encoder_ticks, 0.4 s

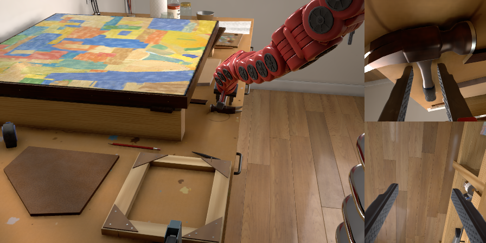R joints 2 33 -20 2 5 -34 39, 638 109 296, 0 0 -100, 0 100 0, 80. L joints 54 15 -12 6 12 -12 -53, 704 459 17, 67 8 -74, 1 99 11, 36. Torso joints 802. Camera -737 353 698, 87 16 -47, 18 -98 0
2071,2421,1820,2065,2109,1659,2491,80,2666,2219,1914,2114,2189,1913,1445,36,802

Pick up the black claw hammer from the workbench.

2073,2421,1819,2066,2109,1659,2491,80,2665,2218,1914,2116,2186,1912,1447,1,802
